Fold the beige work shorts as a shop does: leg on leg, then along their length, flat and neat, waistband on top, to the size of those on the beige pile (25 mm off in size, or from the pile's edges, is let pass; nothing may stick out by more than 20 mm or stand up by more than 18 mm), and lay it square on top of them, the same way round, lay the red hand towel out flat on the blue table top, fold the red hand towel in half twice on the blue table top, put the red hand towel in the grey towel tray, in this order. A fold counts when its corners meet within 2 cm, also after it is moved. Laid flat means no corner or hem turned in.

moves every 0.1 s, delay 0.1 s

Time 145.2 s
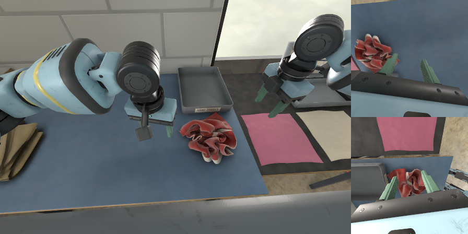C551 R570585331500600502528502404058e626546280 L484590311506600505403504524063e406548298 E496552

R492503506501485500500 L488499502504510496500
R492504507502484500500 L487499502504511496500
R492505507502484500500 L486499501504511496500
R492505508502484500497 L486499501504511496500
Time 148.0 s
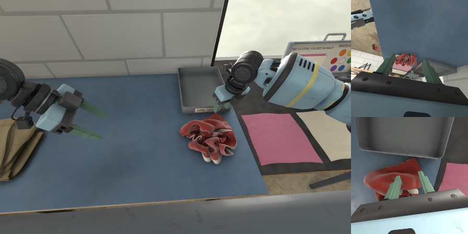C551 R545610353493599515592501540045e608557296 L444586313555583507486501599069e360553255 E496552

R498504502501496500500 L496499500501503499500
hold
L500500500
R500500500500500500500
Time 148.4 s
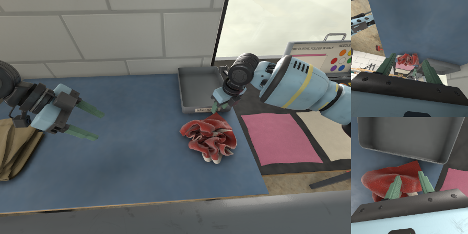C551 R544612354492598515589500547045e607558296 L442585313557582505491500600069e360553254 E496552

hold
hold
R500504501
R501509502
R501513503
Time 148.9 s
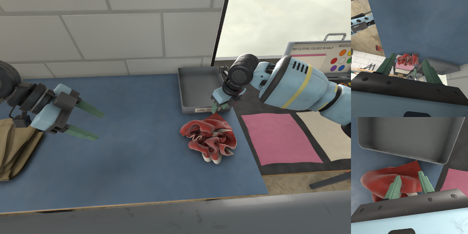C551 R544613354492598515588500547045e607559296 L442586313557582505491500600069e360553254 E496552

R500514503e498502501
R500515502
R501515502
R501516501
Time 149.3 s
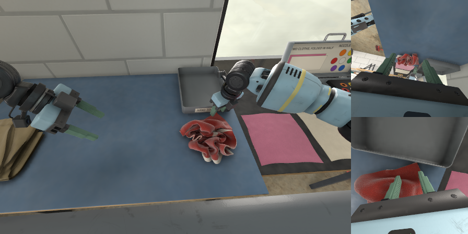C551 R544619355492599515589500547045e606560296 L442586313557582505491500600069e360553254 E496552

R501515500
R501514499
R501513499
R500511499
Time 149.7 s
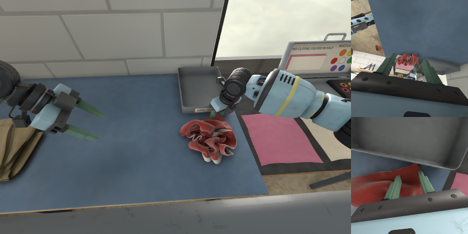C551 R545625355492599515589500547045e606563296 L442585313557582505491500600069e360553254 E496552

R500508499
R500504499
hold
hold
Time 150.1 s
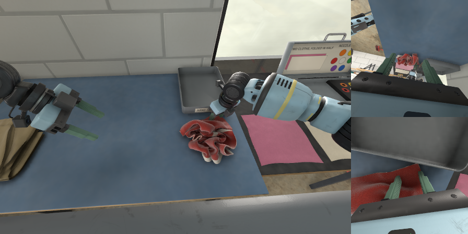C551 R544628355492598515589500547045e605565296 L442585313557582505491500600069e360553254 E496552

hold
R500501500
R500502501
R500503501
R499503500500499500497
R499504500
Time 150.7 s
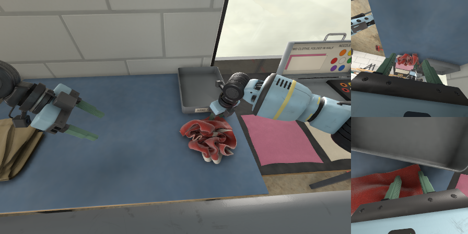C551 R545629355492598515589500546045e605565296 L442585313557582505491500600069e360553254 E496552

R500504501
hold
R500504500
R500504500500500500494
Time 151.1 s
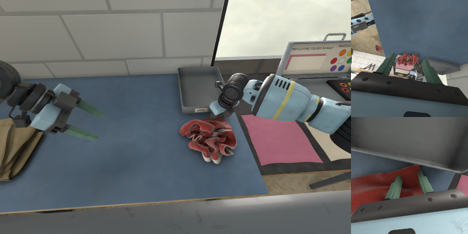C551 R544630356492598515588500547042e605565296 L442585313557582505491500600069e360553254 E496552

hold
hold
hold
R501503500500500499492
hold
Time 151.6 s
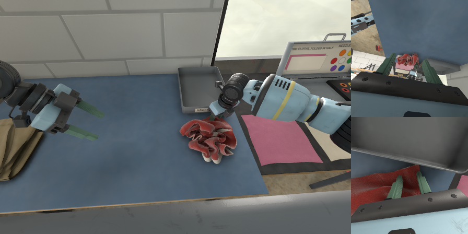C551 R544630356491598515588500547036e605565296 L442586313557582505491500600069e360553254 E496552

R500504500
hold
R500503500500500500493
hold
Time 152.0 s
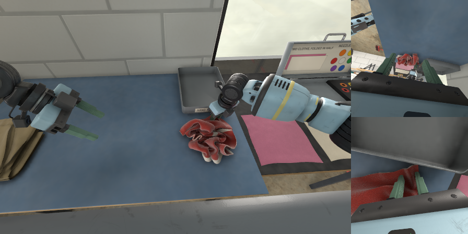C551 R544630356492598516588500547028e605565296 L442585313557582505491500600069e360553254 E496552

R501504500
hold
R501504500500500500492
hold
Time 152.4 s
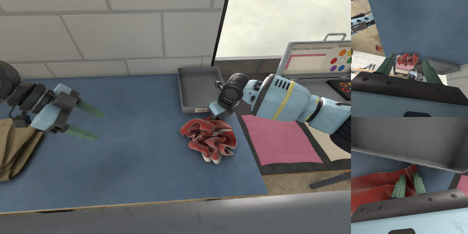C551 R544630356492598516588500547015e605565296 L442585313557582505491500600069e360553254 E496552

hold
hold
R501504500499501500494
hold
R500504499500500500500
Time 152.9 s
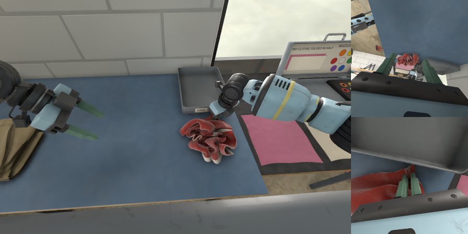C551 R544630356492598515588500547009e605565296 L442585313557582505491500600069e360553254 E496552

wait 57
R500505499
hold
hold
R500503499
R500501499
R500499499
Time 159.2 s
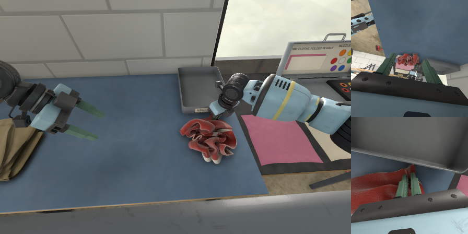C551 R544630356492598516588500547009e605565296 L442585313557582505491500600069e360553254 E496552

R500497499
R499493498
R499489498500500500495
R499486497
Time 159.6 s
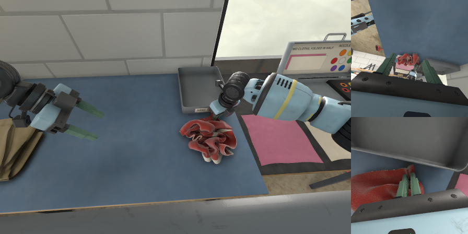C551 R544627355492598516588500547007e605565295 L442585313557582505491500600069e360553254 E496552

R499485497
R499484497
R499486497
R500492498
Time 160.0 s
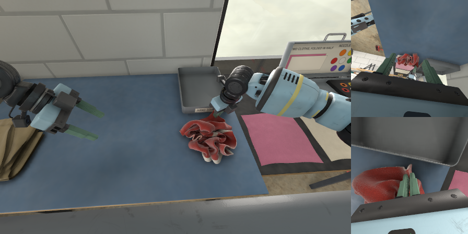C551 R544620354492598516588500547005e607562296 L442585313557582505491500600069e360553254 E496552

R500497499
hold
hold
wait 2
R499493498500503500500
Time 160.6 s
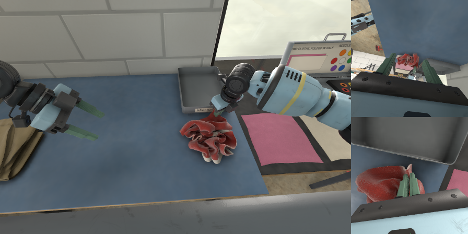C551 R544619353492598516588500547005e607561295 L442585313557582505491500600069e360553254 E496552

R497485497501507501500
R496478497502509502500
R496477496502510502500
R496474496501511502500
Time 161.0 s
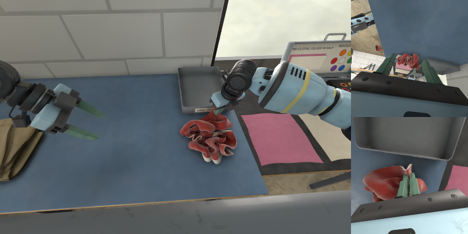C551 R543614352492598518592500540005e608560295 L442585313557582505491500600069e360553254 E496552

R495473495501512502500
R494470495502513502500
R493469495503514502500e500486503
R493467495503515502500
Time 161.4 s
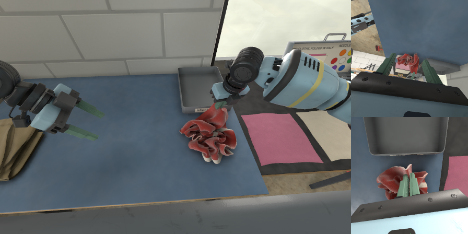C551 R540601350493597522598503521005e609554296 L442585313557582505491500600069e360553254 E496552

R493466495502515502500
R492465495502516503500
R491465495502517503500
R491465495503517503500
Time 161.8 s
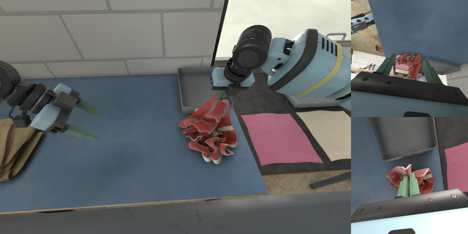C551 R537586348495596528600506498004e606548298 L442585313557582505491500600069e360553254 E496552

R490464495504517504500
R489464496504516506500
R488465497505516508500
R488466496505516508500
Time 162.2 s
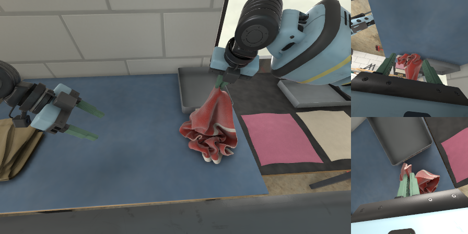C551 R534572346496594533597512478004e604544301 L442585313557582505491500600069e360553254 E496552

R488466496505516509500e493484504
R487466497505516509500e492483504
R486467497506516509500e492478503
R486467497506516508500e492473502
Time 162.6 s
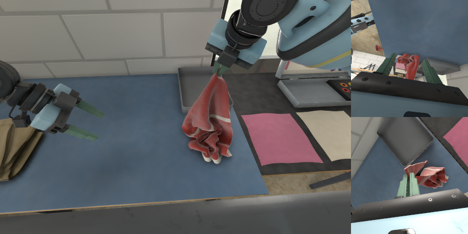C551 R528558344493591542587526457004e600538302 L442585313557582505491500600069e360553254 E496552

R486467497505516508500e491470501
R486466498505515509500e491468499
R486466498505515509500e488472499 Le500497500
R486465498505515508500e487470498 Le500497500
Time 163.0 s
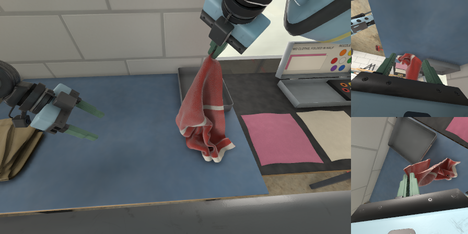C551 R522542343493585552568542440004e595522303 L442585313557582505491500600069e360553254 E496552

R485464498506514508500e485469497
R485465498505513509500e485476498
R485463498505512510500e487474495
R485463499505511510500e487470492
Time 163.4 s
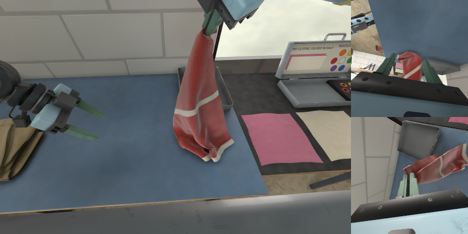C551 R516529342495581558552552432004e590513302 L442586313557582505491500600069e360553254 E496552

R485465499505510510500e485474493
R485466499505510509500
R485468499504509508500
R486470499504508507500
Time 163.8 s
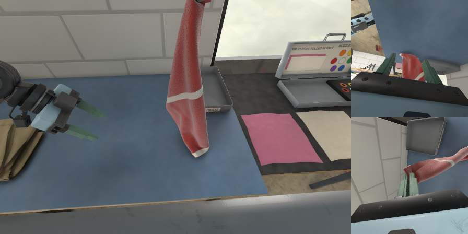C551 R509512341493575566531564430004e581501299 L442586313557582505491500600069e360553254 E496552

R488472499504508507500
R489475499503507507500
R491479500503506506500
R495487500
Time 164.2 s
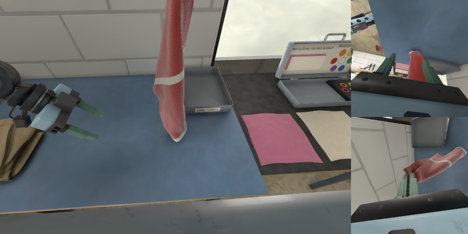C551 R504501341493572570517569430004e575496298 L442586313557582505491500600069e360553254 E496552

R498495500
hold
hold
hold
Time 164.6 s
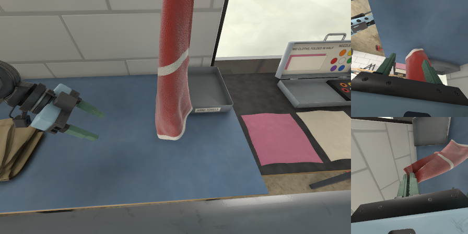C551 R503498341494571571515571431004e574495297 L442586313557582505491500600069e360553254 E496552

hold
hold
hold
hold
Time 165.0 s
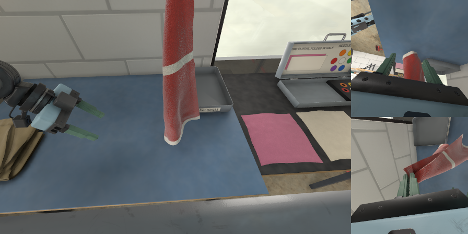C551 R503498341494570571515571431004e574495297 L442586313557582505491500600069e360553254 E496552

hold
hold
hold
hold
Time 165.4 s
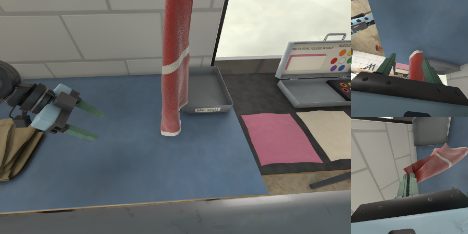C551 R503498341494571571515571431004e574495297 L442586313557582505491500600069e360553254 E496552

hold
hold
hold
hold
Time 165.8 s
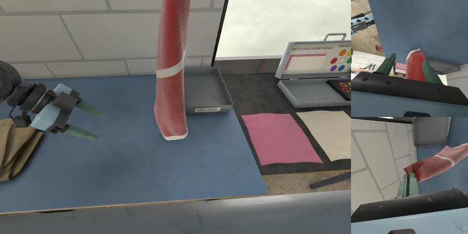C551 R503498341494571571515571431004e574495297 L442586313557582505491500600069e360553254 E496552

hold
hold
hold
hold
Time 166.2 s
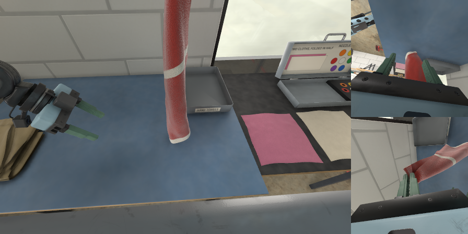C551 R503498341494571571515571431004e574495297 L442586313557582505491500600069e360553254 E496552

hold
hold
R500498499 L500498500
R500491498e496499502 L500491500e503502500
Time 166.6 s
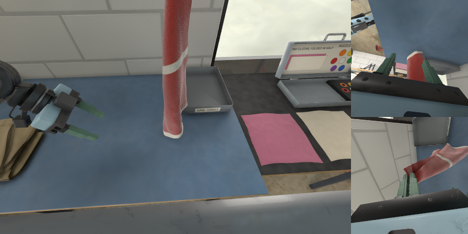C551 R503498341494571571515571431004e574495297 L442586313557582505491500600069e360553254 E496552

R500480496501501501500e492496504 L500481500501500500500e505500499
R500472496e490491502 L500473500502500500500e507495499
R500471497501500500500e490488500 L500472500e508493500
R501475498501500500500e492488497 L500476500e508491499
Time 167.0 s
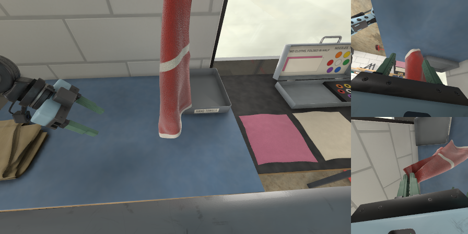C551 R503496343493570571514571432004e570499302 L442583317557582507491498600069e362558257 E496552

R500479499e494487496 L500479500500500500500e508489498
R500483501e495488494 L500482500e509489496
R500486502e495490493 L500486500e511490495
R499493504499500500500e495495493 L501492500499500500500e512493494
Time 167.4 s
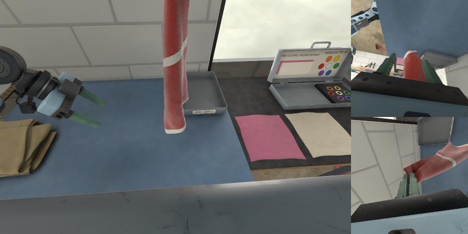C551 R502497351493569572514572432004e568504308 L441585326557582507491498600069e365564264 E496552

R499505507498500500500e494506499 L500503499497500500500e510503497
R500509507e496509503 L500506500e505507500
R500506504499501500500
hold
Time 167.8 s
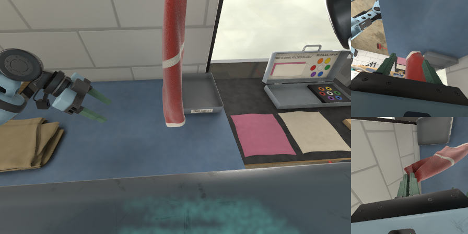C551 R501504360494571570515570430004e566511314 L441591331557582504491501600069e368570269 E496552

hold
hold
hold
R500499500500498500500 L499501501500500499500
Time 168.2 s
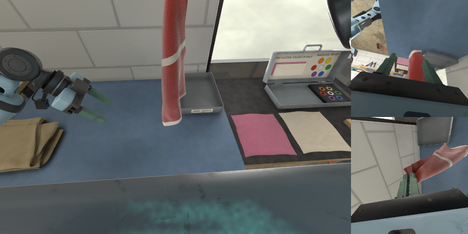C551 R501502359494571570514570430004e566510313 L441589331557582505491500600069e368570269 E496552

R499498498500495500500e507497498 L499501500501500498500
R499498497501494501500e509496498 L498500500501500497500
R499498497501494501500e511495497 L498500500501500497500
R498499498500493500500 L498502501500500496500
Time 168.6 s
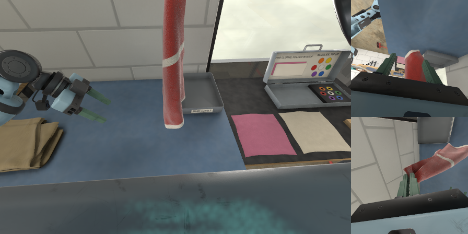C551 R501502358490571570518571432004e568510313 L440590331559580505491500600069e367570268 E496552

R498498497500492500500e509498498 L498502501500500496500
R498499497500491500500 L497502501500500496500
R498498496500490501500e511498498 L497502501501500496500
R498499496500490500500e510500498 L498502501501500495500
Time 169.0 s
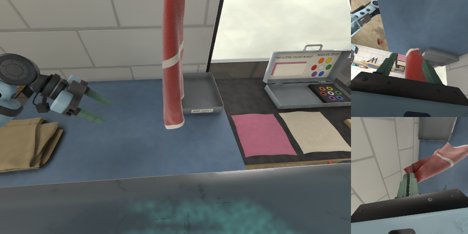C551 R500502357482571568526571434004e572509312 L439591331564577505491500600069e366571266 E496552

R498499496500490500500e508501499 L498502501501500495500
R497499496500489500500e508504500 L497502501501500495500
R497501497500489500500e506507502 L498504501500500495500
R497498496501488500500 L498502502500500495500
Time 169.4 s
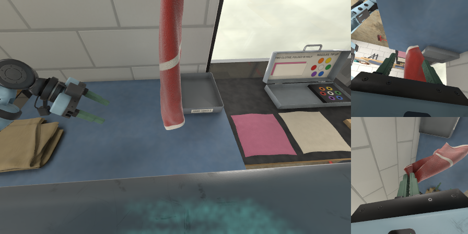C551 R499502356470571564537570439004e576511312 L438592332570571506492500600069e365573263 E496552

R497498496500488500500 L497503501501500494500
R497500496500488500500 L498504501501500494500
R497499496500488500500 L498503501501500494500
R497499496500487500500 L498503502501500494500
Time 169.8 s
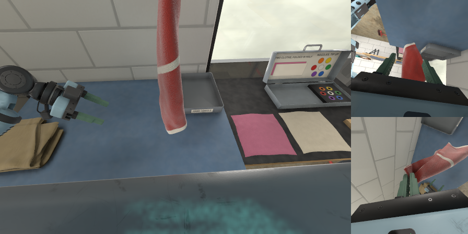C551 R498502354461571559546570446004e578513312 L437594332575566507492500600069e365575261 E496552

R497500496500487500500 L498504502500500494500
R497499496500487500500 L498504502500500494500
R497499496500487500500 L499503501501500494500
R497500496500486500500 L499504501501500494500
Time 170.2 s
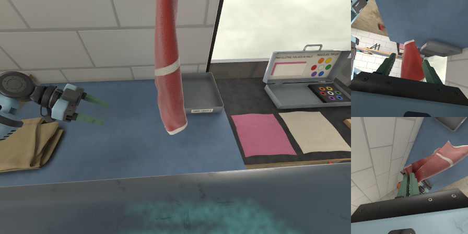C551 R497502352451571550555570455004e579515313 L437595333581559507492500600069e365577259 E496552

R497500496500486500500 L499504502501500493500
R497499496500486500500 L500505502501500493500
R497500496500486500500 L500505502500500494500
R497500496500487500500 L501504502500500494500
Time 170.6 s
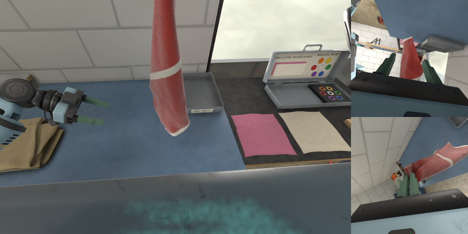C551 R495501351441571539563570467004e579518314 L436597334586551508492499600069e366580257 E496552

R497500496501487500500 L500504503501500493500
R497500497500486500500 L500505502501500493500
R497500497500486500500 L501505502501500494500
R497499496500486500500 L501504502501500494500
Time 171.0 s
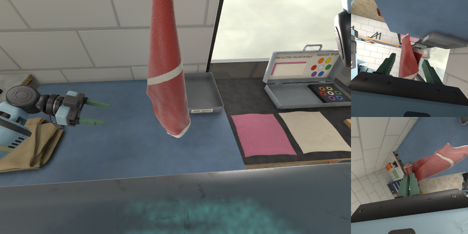C551 R494501349434571525569570483004e577521315 L436599335591541508492499600069e369585256 E496552

R498500496500487500500 L500504503500499494500
R498500496500487500500 L500505502500499493500
R497501497500487500500 L501505502501500493500
R497501497500487500500 L501504502501500494500
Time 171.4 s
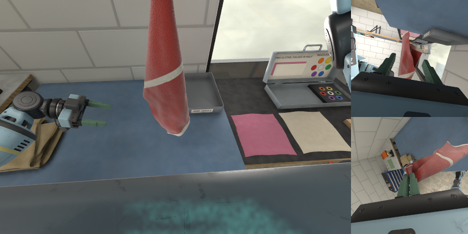C551 R493501348430571512571570496004e574522316 L437601336594532509491500600069e371588256 E496552

R498500497500488500500 L501505503500500495500
R498499497500488500500 L501505502500500494500
R498500497500488500500 L500504502501500494500
R498500496500488500500 L501505502501500495500e504505502
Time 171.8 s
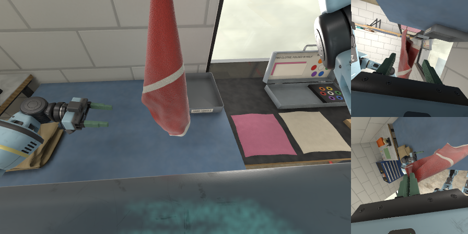C551 R492501347429571500571570508004e571522316 L437603337597525509491500600069e373591256 E496552

R499500497501489500500 L501505503500500495500
R499500497501489500500 L501504502500500495500
R498500497500490500500 L500504502501500495500
R498500497500490500500 L501504502501500495500
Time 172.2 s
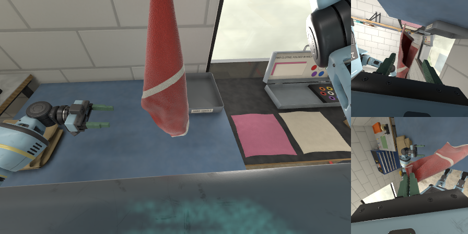C551 R492501345430571487568570521004e566521317 L437605338598516509491499600069e376594256 E496552

R498500498500490500500 L501504502500500495500
R499500498500491500500 L501503502500500496500
R499500498500492500500 L500504502500500496500
R500499498500493500500 L501503502500500497500
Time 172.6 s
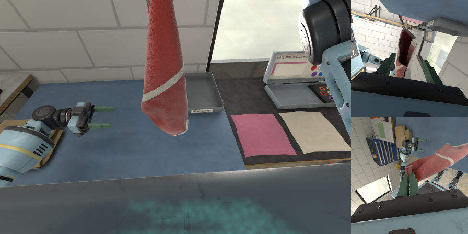C551 R491501344433571479565570529004e562519316 L438606338599510509491500600069e378596257 E496552

R500500498500493500500 L501503501501500497500
R499500499500493500500 L501502501501500497500
R499500499500494500500 L500503501500500497500
hold
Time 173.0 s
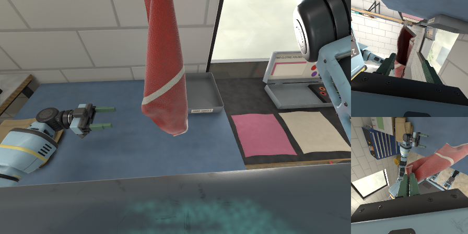C551 R491501344435571471561571536004e558517316 L438608339600504509491499600069e380598258 E496552

R500500500
hold
hold
hold
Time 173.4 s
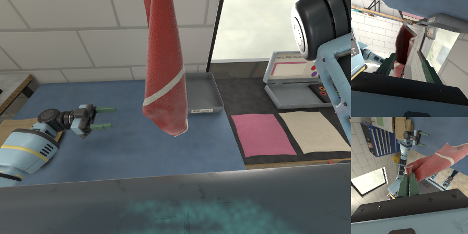C551 R491501343436571470560571537004e558517316 L438608339600503509491499600069e381598258 E496552

hold
hold
hold
hold
